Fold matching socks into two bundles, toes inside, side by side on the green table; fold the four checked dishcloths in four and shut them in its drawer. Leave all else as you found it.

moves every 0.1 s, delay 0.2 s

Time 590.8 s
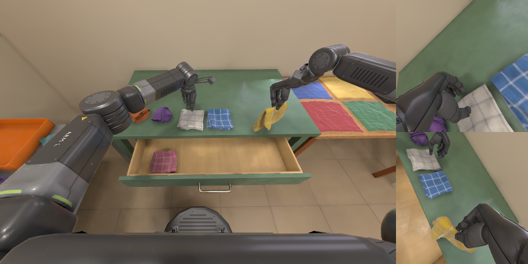C552 R586600362513597481445523580000t515535625i522549625m503549627r488547622l473549609e623541282 L492625390500597477500477403035t515478625i521429626m504428625r488427621l472426609e440564317 E500552

R523498480500480500500 L499502499
R522499480500481500500 L499502499
R522498480500481500500 L499501499
R521500479500482500500 L499501499499500500500
R521502477500482500500 L499501500
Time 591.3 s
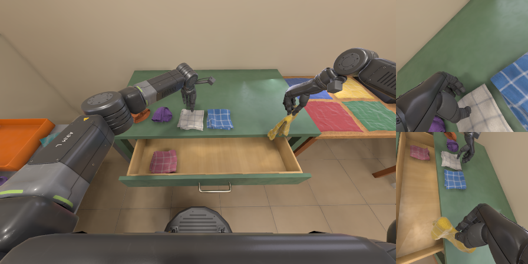C552 R598600353518597486421522557000t515536625i522549625m503549627r488547622l473549609e629544273 L492626390500597476500476403035t515478625i521429626m504428625r488427621l472426609e440565317 E500552

R521505475500482500500 L500502499
R521507475500482501500 L500501499500499500500
R520508476500482501500 L499501499
R519510477500483501500 L499501499499499500500
R518511480500485500500 L499502499
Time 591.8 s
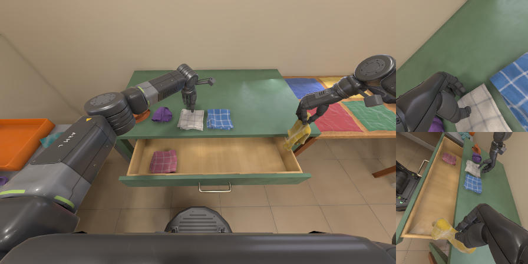C552 R609603342520598493407521530000t515536625i522549625m503549627r488547622l473549609e632547265 L492627390500597475501475403035t515478625i521429626m504428625r488427621l472426609e442566317 E500552

R517511482500487500500 L499501499
R515511485500488500500 L499501499
R513511488500490500500 L499501499
R512513491500492500500 L499502500
R511514493500493500500e500500501 L499503500
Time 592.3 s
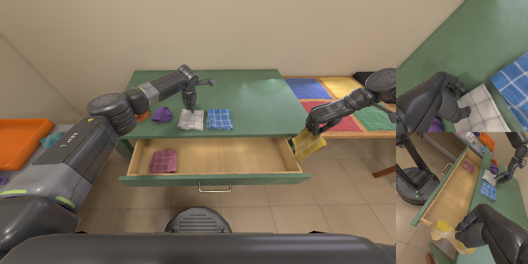C552 R618610334520598498402520508000t515536625i522549625m502549627r488547622l473549609e634549260 L492629390500597474501474403035t515478625i521429626m504428625r488427621l472426609e442566317 E500552

R509515494500494499500 L499503499
R507513496500495499500 L499502499500499500500
R504509497
L499500499
hold
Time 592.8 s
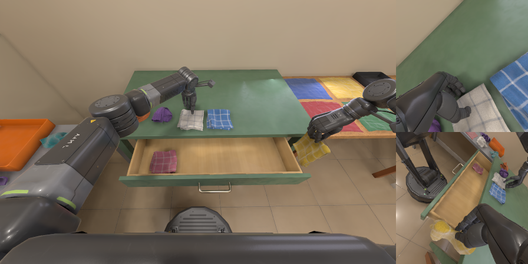C552 R623617332521598500402521499000t515536625i522549625m502549627r488547622l473549609e634550261 L492631391500597474502474403035t515478625i521429626m504428625r488427621l472426609e443567317 E500552

hold
hold
hold
hold
hold
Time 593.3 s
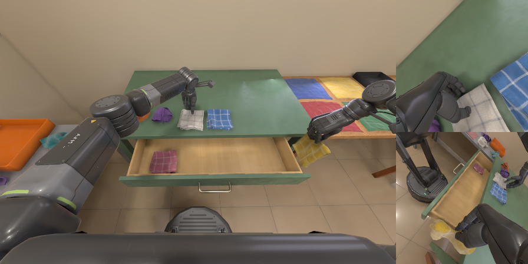C552 R623617332521598500402521499000t515536625i522549625m502549627r488547622l473549609e634550261 L492631391500597474502474403035t515478625i521429626m504428625r488427621l472426609e443567317 E500552

hold
hold
hold
R495502499
R491506499500500499500
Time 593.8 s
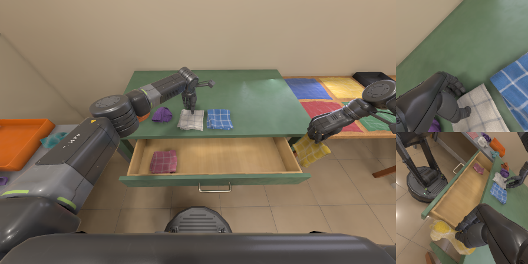C552 R623617332521598500402521499000t515536625i522549625m502549627r488547622l473549609e634550261 L492631391500597474502474403035t515478625i521429626m504428625r488427621l472426609e444567317 E500552

R489509499500500498500
R489509499501500498500
R488509499501500498500
R487510499500500498500
R486511499500500498500
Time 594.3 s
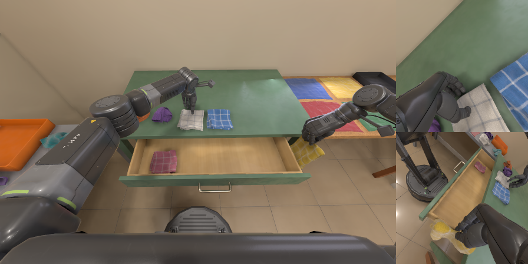C552 R618622332524597500403524499000t515536625i522549625m502549627r488547622l473549609e633551261 L492631391500597474502474403035t515478625i521429626m504428625r488427621l472426609e444567317 E500552

R485511499500500497500
R484511499501499497500
R483511500501499497500
R483512499500500497500
R483512499
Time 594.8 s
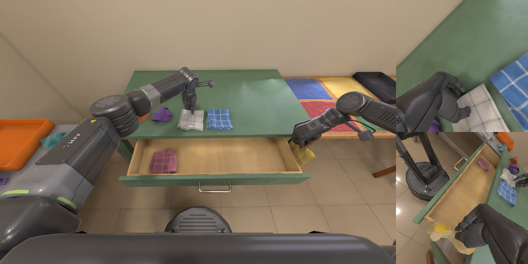C552 R611628332528596501404528498000t515536625i522549625m502549627r488547622l473549609e633552263 L492631391500597474502474403035t515478625i521429626m504428625r488427621l472426609e444567317 E500552

R483513499500500498500
R482513499501500497500e497500509
R483514499501500497500 Le500497500
R483514499500500497500
R484515499500500498500
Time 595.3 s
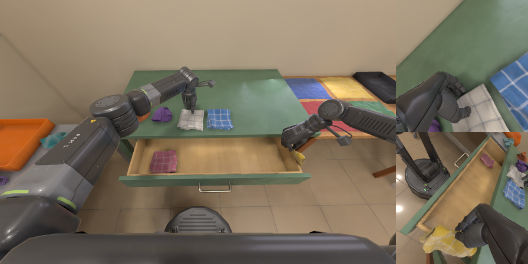C552 R603635332533595501405533499000t515536625i522549625m502549627r488547622l473549609e631552268 L492630390500597474502474403035t515478625i521429626m504428625r488427621l472426609e443567317 E500552

R484516498500500498500
R485515498500500498500
R484515499500500498500
R484516499500500498500
R484516499501500498500
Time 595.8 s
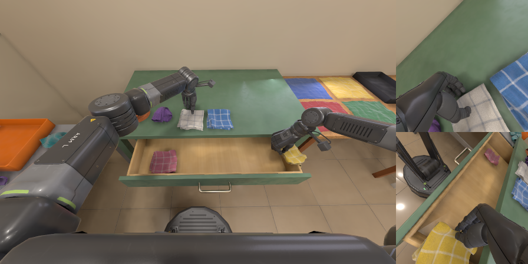C552 R596644332536593500407536499000t515536625i522549625m502549627r488547622l473549609e629555273 L492630391500597474502474403035t515478625i521429626m504428625r488427621l472426609e443566317 E500552

R485515498501500498500
R486514499500500498500
R485514499500500498500
R485514499
R485512499501500499500
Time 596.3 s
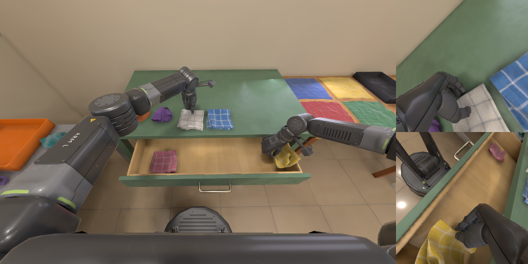C552 R589652332540592500408540499000t515536625i522549625m502549627r488547622l473549609e625558279 L493630391500597474502474403035t515478625i521429626m504428625r488427621l472426609e444566317 E500552

R486512499500500498500
R487511498
R487510499
R487509499501500499500
R487508499e493502509
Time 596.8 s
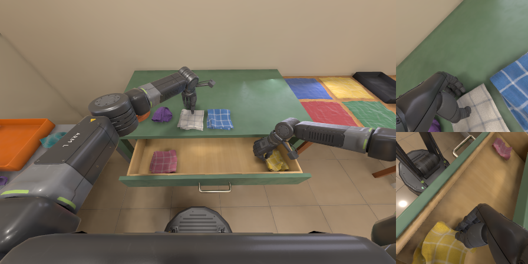C552 R582659331541591500409541499000t515536625i522549625m502549627r488547622l473549609e622561284 L493630391500597474502474403035t515478625i521429626m504428625r488427621l472426609e444566317 E500552

R487506499
R488504499
hold
R497500499
hold
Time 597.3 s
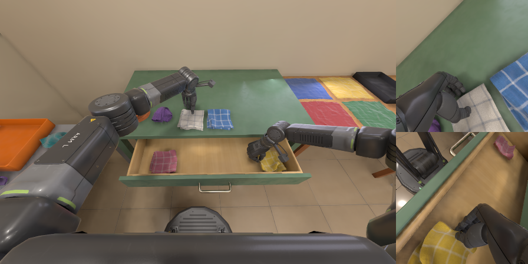C552 R577663331542591501409542499000t515536625i522549625m502549627r488547622l473549609e619563287 L493630390500597474502474403035t515478625i521429626m504428625r488427621l472426609e444566317 E500552

hold
R496498500
R492498499
R488498499
R487498499
R486498499
